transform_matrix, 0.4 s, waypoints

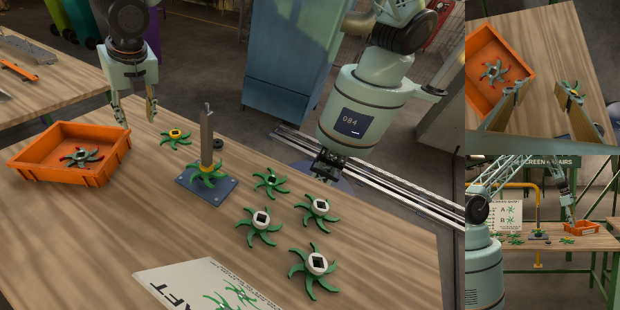R 744 -616 905, -10 -29 -95, -93 36 -2, 71. Base. Camera 1098 -48 1320, -65 -36 -68, -54 84 8
matrix: -0.350 -0.932 -0.095 0.744 -0.886 0.363 -0.289 -0.616 0.304 -0.017 -0.953 0.905; gripper: 0.071
base: 0.000 0.000 0.000

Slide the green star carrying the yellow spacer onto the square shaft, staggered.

matrix: -0.712 -0.668 -0.218 0.656 -0.638 0.745 -0.195 -0.564 0.293 0.000 -0.956 0.874
